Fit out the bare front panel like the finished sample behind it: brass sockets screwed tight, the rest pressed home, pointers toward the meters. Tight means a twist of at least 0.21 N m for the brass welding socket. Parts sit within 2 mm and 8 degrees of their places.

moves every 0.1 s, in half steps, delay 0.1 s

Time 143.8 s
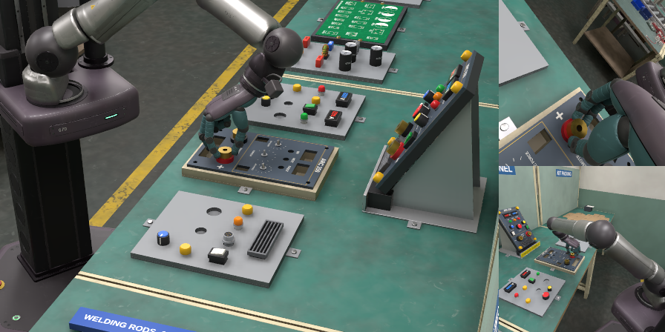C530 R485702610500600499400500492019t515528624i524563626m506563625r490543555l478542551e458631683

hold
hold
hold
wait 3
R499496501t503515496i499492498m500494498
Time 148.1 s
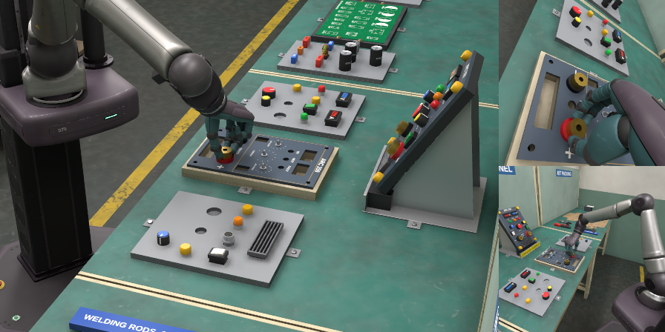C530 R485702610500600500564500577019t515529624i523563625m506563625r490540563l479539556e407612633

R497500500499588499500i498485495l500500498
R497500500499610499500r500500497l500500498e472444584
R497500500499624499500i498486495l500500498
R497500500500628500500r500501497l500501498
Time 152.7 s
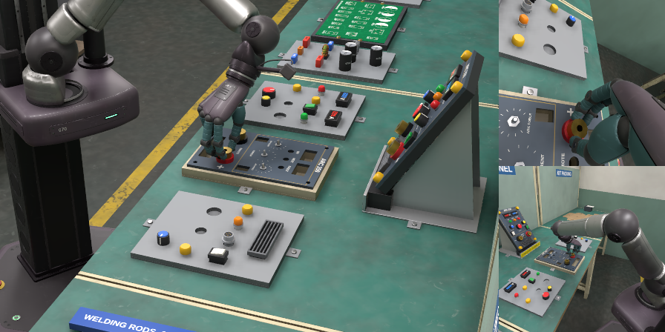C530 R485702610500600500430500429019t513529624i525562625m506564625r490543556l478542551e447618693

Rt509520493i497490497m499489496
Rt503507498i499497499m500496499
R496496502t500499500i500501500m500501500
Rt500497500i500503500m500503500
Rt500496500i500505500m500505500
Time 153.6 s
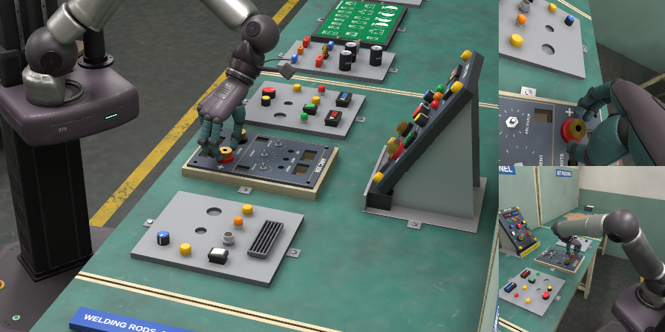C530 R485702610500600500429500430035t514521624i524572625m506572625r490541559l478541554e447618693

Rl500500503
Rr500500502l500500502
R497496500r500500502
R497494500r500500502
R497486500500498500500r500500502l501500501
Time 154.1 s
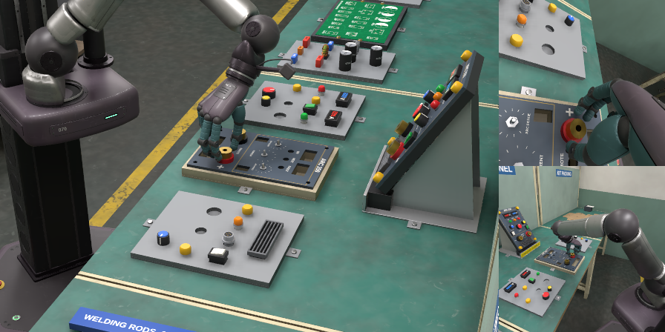C530 R485702610500600500429500430035t515522625i524572625m506572625r490540564l478540558e447618693

R500478497500494500500t500496500i500504500m500504500r500500502
R504470482500478500500l500499501
R509468462500460500500i500503500l500499501
R515474435500438500500
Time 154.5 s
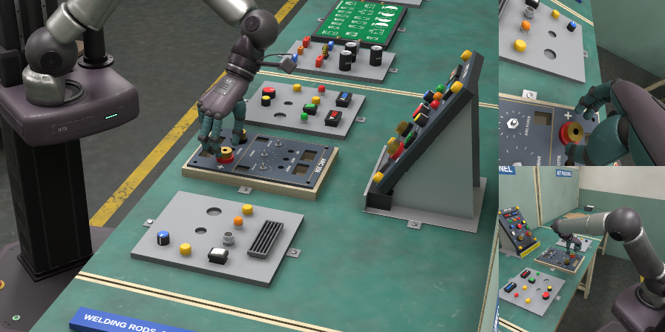C530 R486698608500600500436500423042t514518625i524576625m506575625r490540566l478539560e445616693

R523484412500422500500
R527492396500412500500
R530496388499406499500
R530498385499404499500
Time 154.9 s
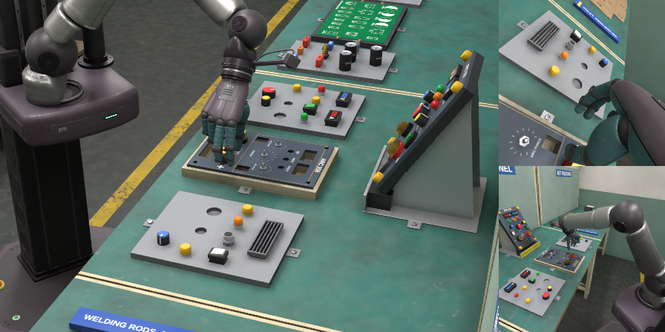C530 R490696593499600501476500403043t514518625i524576625m506576625r490540566l479539560e441612683

R530498385500402497500
R531496386500402497500
R531496383499402499500
R531494383497402497500
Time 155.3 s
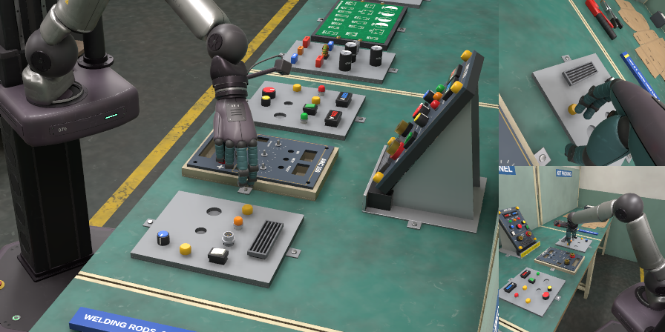C530 R496697575499600502529502404043t514518625i524576625m506576625r490540566l479539560e434610664

R530494382497402497500
R530494382498402496500
R530494382500404494500
R524502393500414494500
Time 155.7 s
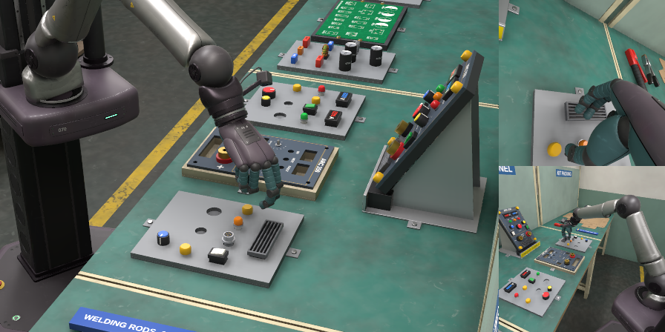C530 R502697557497600500574502433043t514518625i524576625m506576625r490540566l479539560e425617637

R518510412500426494500
R509518439500444494500
R505522463501460496500
R501516482500476497500
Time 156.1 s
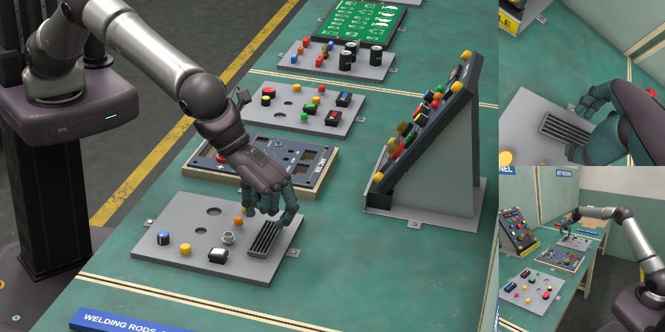C530 R504699545499600500593501462043t514518625i524576625m506576625r490540566l479539560e422632619

hold
R497502497
hold
hold
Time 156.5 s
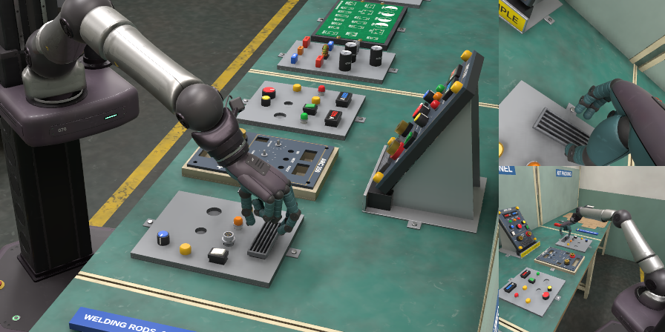C530 R504700544500600500594500467043t514518625i524576625m506576625r490540566l479539560e421635617

hold
R497514503
R497528503t501502500i500499500
R497538503i500498500m500498500
R497536503t500507500i500495500m500495500
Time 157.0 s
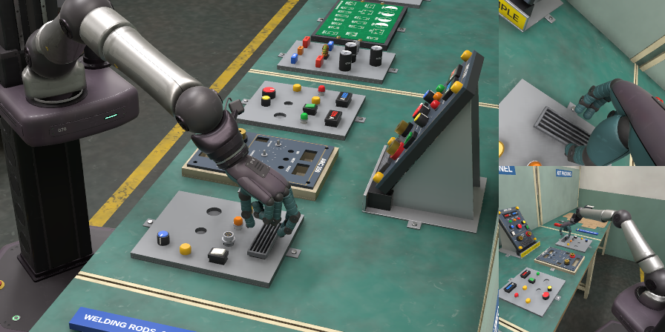C530 R504703544500600500594500467042t515519625i524575625m506576625r490540566l479539560e421636617

R496524502i500495500
R496514502t500505500i500495500m500495500
R497506500t500500499i500495500m500495500
R497504500t500502500i500499500m500499500
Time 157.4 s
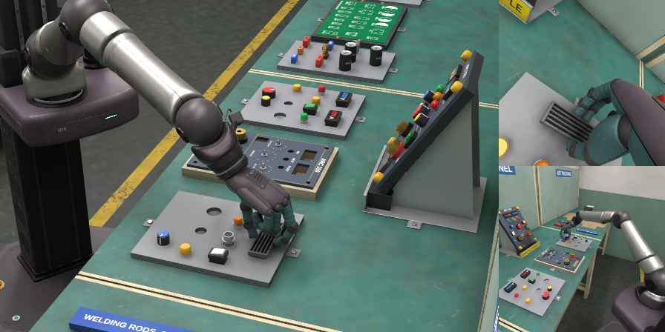C530 R504707544500600500594500467032t515524625i524571626m506571625r490540566l479539560e421636616

R497504500t501507498i500498499m500499499r500500499l500500499
Rt501513498i499497499m500498499r500500497l501500497
R499502501t501513497i499495499m500496499
R499500501r500500497l501501497
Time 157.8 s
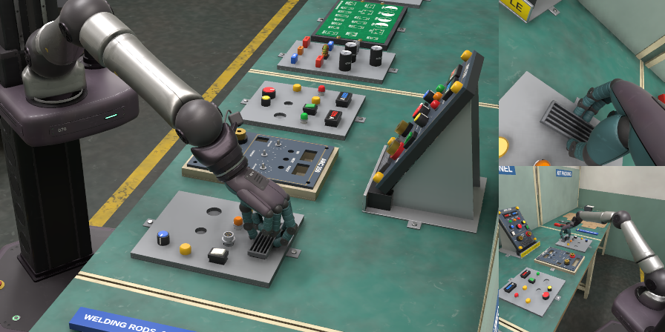C530 R504707544500600500594500467030t515525624i524570625m506570625r490540564l479539558e421636616

R499496501m500495499r500500497l501500497
R499488501r500500497l500500498
R497470503r500500497l500500498
R496448510
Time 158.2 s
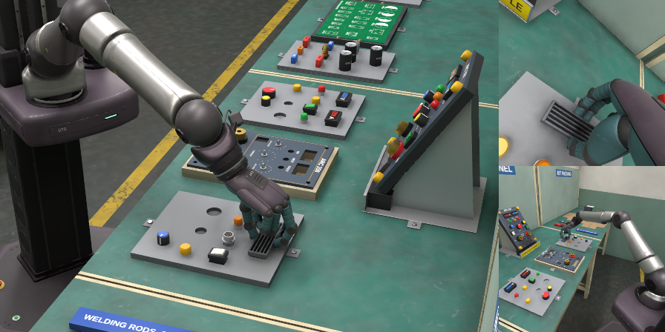C530 R504707544500600500594500467030t515526624i524570625m506570625r490540561l479539555e421636616

R487434534t501510498i499494499r500501497l500501498
R477432564
R467444596
R459462618m500495498r499501498l500501498
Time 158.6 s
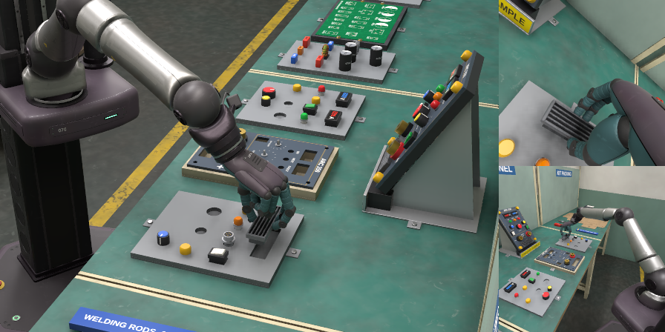C530 R502697550500600500594500467030t515525624i523570626m506570625r491541558l479540553e417625623

R455480631
R455490637
R454496638r500502499l500501500
R452500637
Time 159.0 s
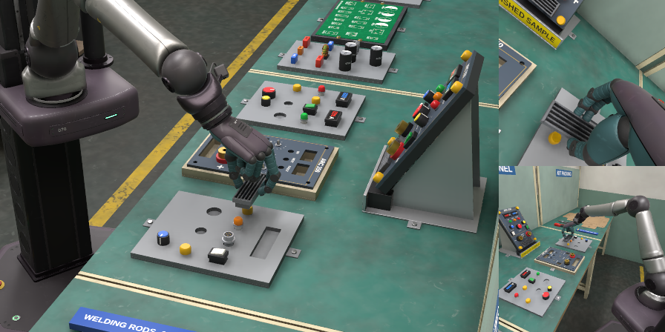C530 R497694567500600499594499467030t515525624i523570626m506570625r490541556l478541551e410613633

R452500640
R454500638
R454500638
R454500638
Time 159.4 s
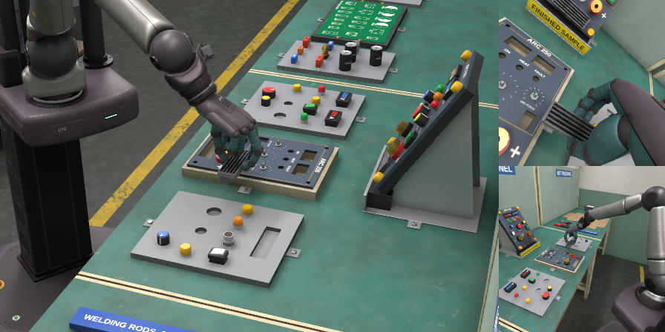C530 R489694589500600499594499467030t515525624i523570626m506570625r490543556l478542551e402602647

R452502637
R455504634
R459516616
R467528593
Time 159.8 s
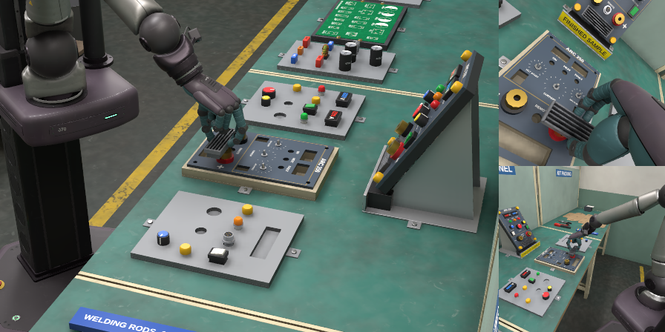C530 R482694611500600499594500467030t515525624i523570626m506570625r490543556l478542551e395596663

R477536559
R487536531
R495526511
hold
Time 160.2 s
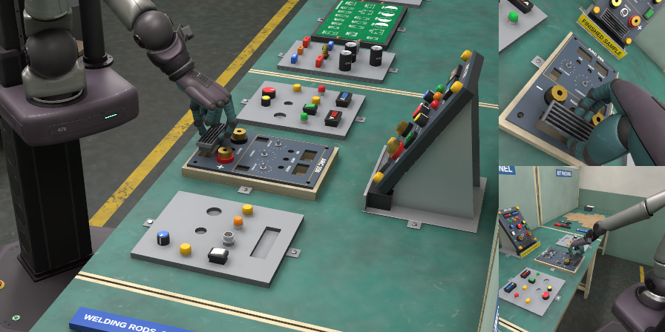C530 R478700623500600500594500467030t515525624i523570626m506570625r490543556l478542551e393595668

hold
hold
hold
R496498502501498499500
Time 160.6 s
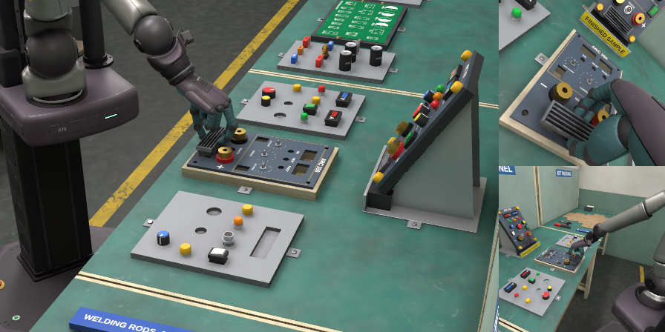C530 R478701623500600500594500467030t515525624i523570626m506570625r490543556l478542551e393595667

R496498502504498498500
R496500502
R499504501
R497506500501500499500t500511498i500494499
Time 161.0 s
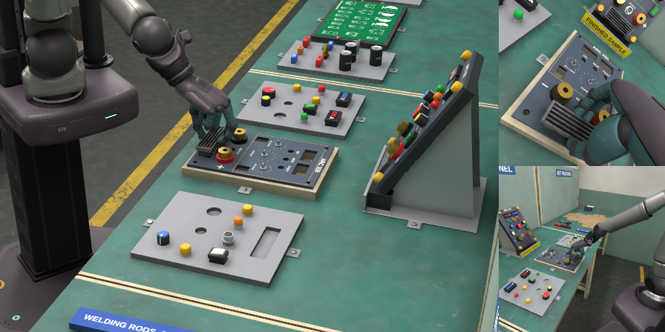C530 R478701623500600501595500468030t515525624i523570626m506570625r490543556l478542551e393595667

R497508500
R497508500
R499510501
hold
